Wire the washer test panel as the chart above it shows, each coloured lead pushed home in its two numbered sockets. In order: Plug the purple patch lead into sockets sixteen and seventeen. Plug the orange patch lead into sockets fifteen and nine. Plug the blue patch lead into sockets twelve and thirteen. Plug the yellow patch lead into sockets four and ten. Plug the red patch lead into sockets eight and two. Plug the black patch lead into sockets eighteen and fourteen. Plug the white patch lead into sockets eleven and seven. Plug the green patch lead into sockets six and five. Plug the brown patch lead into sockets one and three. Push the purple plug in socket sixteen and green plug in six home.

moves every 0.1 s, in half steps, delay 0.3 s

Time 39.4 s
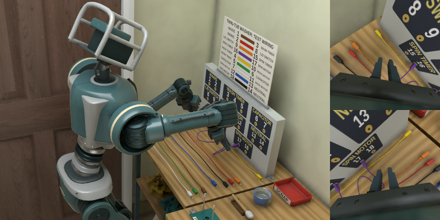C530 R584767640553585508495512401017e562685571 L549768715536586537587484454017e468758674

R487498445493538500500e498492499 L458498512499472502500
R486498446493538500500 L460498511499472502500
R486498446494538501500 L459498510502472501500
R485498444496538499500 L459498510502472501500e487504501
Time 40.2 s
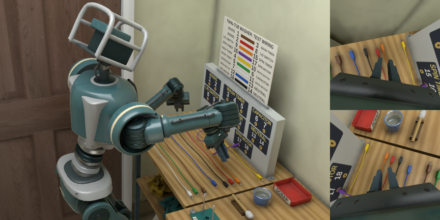C530 R578766616547584473443505418017e563683567 L531767720516586549599485495017e464762671

R518514471494538501500 L494514530500468500500
R529520479496538499500 L508520535500466500500
R536526486496534499500 L517524536500466500500
R539530496496526499500 L525530534500474500500
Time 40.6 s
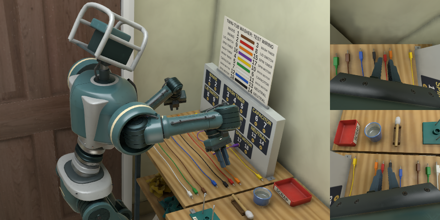C530 R578767607537583457422502437017e563685565 L525768724504586551597486517017e464762671

R539530503497520501500 L530532531502482501500
R534526507 L527526521500490500500
R524518507500502500500 L521518512
R511510505
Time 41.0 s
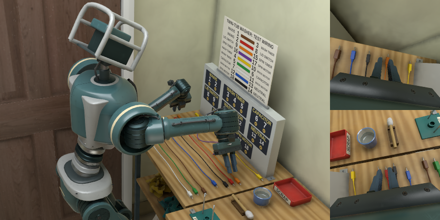C530 R585773604525581447410500457017e563691568 L529774732492586551591486538017e471757672

hold
R500500500 L500500500
hold
R500500500 L501502498
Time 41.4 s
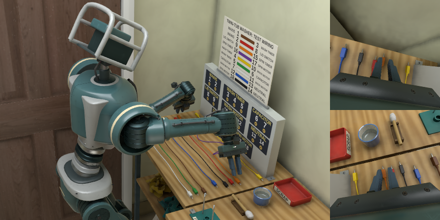C530 R590776606523581446408500460017e563695571 L532777734490586550590486541017e475754674

R502506501 L504506491
R506512502 L509512480
R509520501500498500500 L516518470502498501500
R508526503 L520524465
R506528502 L515528471
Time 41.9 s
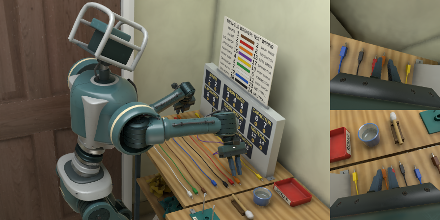C530 R590777606524581446409500459017e563695571 L533778733490586550590486541017e475755673

R502524501 L505528486
R500516500 L501520496
R500510500 L501512498
R500506500
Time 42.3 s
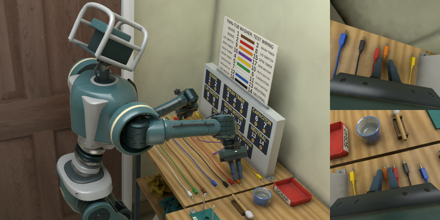C530 R592783606524581447409500459017e562699573 L536783727489585551590486542017e476755669

L500500500498500499517
hold
L500500500500500500500
hold
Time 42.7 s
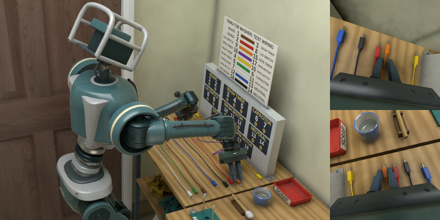C530 R591785606524581447409500459017e562701574 L536786726490585551590486542017e475756668

hold
hold
hold
hold
L497502501500500500484
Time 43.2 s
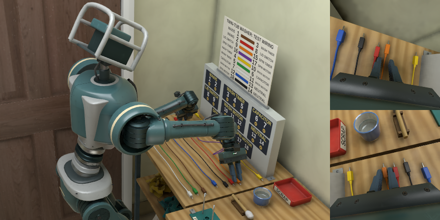C530 R591785606524581447409500459017e562701574 L536785726490586551590486542026e475756668

hold
hold
L502500501
hold
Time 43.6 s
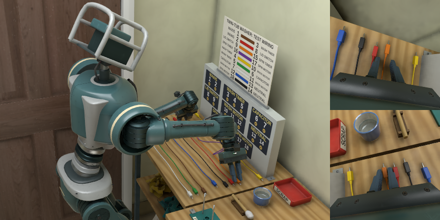C530 R591785606524581447409500459017e562701574 L536785726490586551590486542024e475756668

L497500508
L492500519
L487500530
L484500533
L487500530
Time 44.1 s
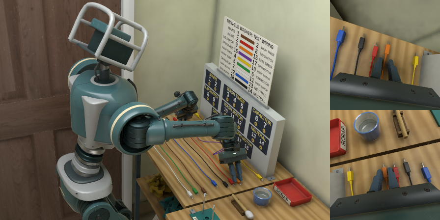C530 R591785606524581447409500459017e562701574 L536786727490586551590486542018e475756668

L491500520
L496502509
L498502503
R500500500500500500483 L499500502500500500482
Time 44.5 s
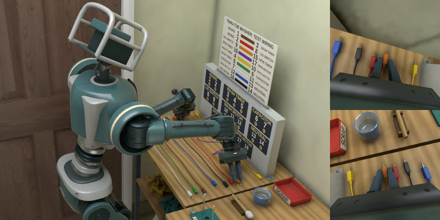C530 R591785606524581447409500459017e562701574 L533786733490586551590486542018e474756672

hold
hold
hold
hold
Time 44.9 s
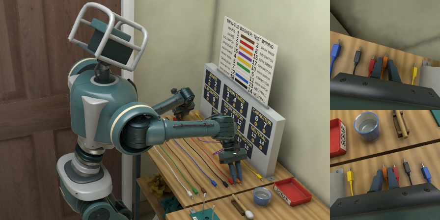C530 R591785606524581447409500459012e562701574 L533786735490586551590486542015e473756672

hold
R497490501 L499492497
R490478498501498498500 L496480495501502498500
R471464492503494495500 L483464486503506495500
R450456487507488490500 L464454475507512490500e453534487
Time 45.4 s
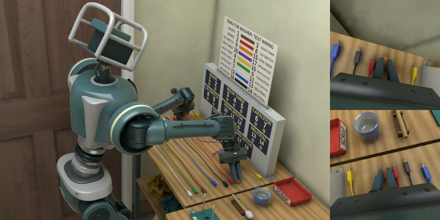C530 R591785606524581447409500459011e562701574 L532785735490586551590486542011e473756672

R432452482512482486500 L445452464512518486500
R417454479513476485500 L429454455515522481500
R412458480516474484500e500452466 L425454450516524480500
R416462491516474484500 L433456453514526483500
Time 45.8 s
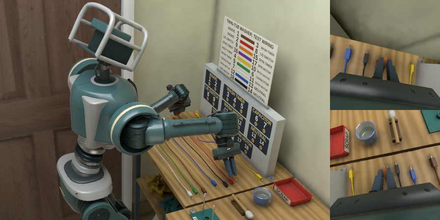C530 R584776604532582452412507453011e563694568 L527777731498584555591479535011e468760671

R439474521514472487500 L455466464510524490500
R462486554513468492500 L479474474506522495500
R482498585513466495500 L504480483504520501500
R495506601513464495500 L520484489504520505500
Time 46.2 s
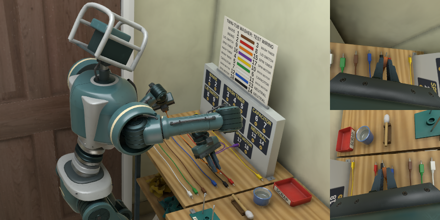C530 R566768602550581470425524438011e564683560 L512767721520576562592464515011e447770663

R501508610513464495500 L525484493503520507500
R502506613515464496500 L525486493501518506500
R500506612514464497500 L524486490501518506500e514494522
R499506611514464497500 L524484490501520506500
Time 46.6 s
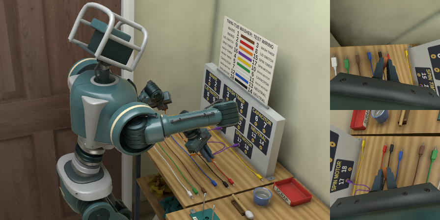C530 R563767620559580492444533424011e562683568 L513763717529574560594465499011e443770663

R500506609513464495500e487508540 L523486492503520507500
R499506611513462495500e485512543 L524486490503518507500
R499506611515462496500e484518540 L522486489502518508500
R499506611515464496500 L522484489500520507500
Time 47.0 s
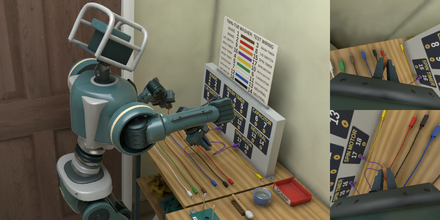C530 R562769645560578516467543416011e560686578 L518760715534575557594469485011e446769668

R500506609514464497500 L524486490501520506500
R498504608514464497500 L523486492501518506500
R496504604513466495500 L523486492503520507500
R498504598513468495500 L527488492503522507500
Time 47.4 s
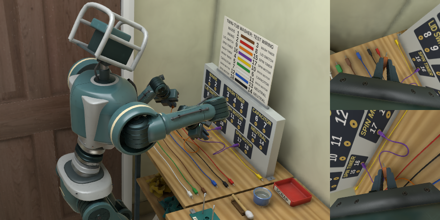C530 R562770669555574540492552415011e556689587 L524756713538576552592474471011e450767671

R500506578509472497500 L536492498502526508500
R501508554508480498500 L542496502503530509500
R503508538506486499500 L548498504505532511500
R502508528503490499500 L551500506504534512500
